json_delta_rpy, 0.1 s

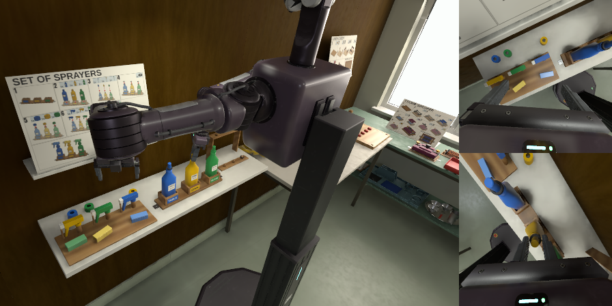R 433 49 997, 9 15 -98, 86 -51 -1, 27. L 423 397 1051, 23 -13 -96, -50 -87 0, 110. Base. Camera -351 731 1691, 55 -65 -53, -70 -70 13

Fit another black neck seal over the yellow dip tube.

{"right": {"grip": 0.37}}
